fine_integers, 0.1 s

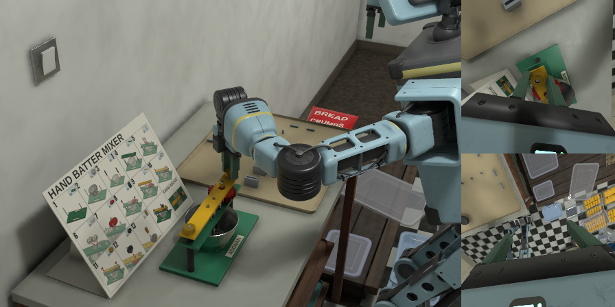R 383 -347 346, 0 0 -100, 0 -100 0, 110. L 504 370 155, 0 0 -100, -87 50 0, 34. Base. Camera -191 1535 1067, 43 -73 -53, -86 -52 1
38265,-34704,34600,-31409,2,-41,11000,50447,37039,15452,15745,-27171,-24,3357,0,0,0

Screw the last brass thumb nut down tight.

38269,-34707,34597,-31409,2,-41,11000,50446,37040,15452,21452,-22930,-19,3357,1,-1,1
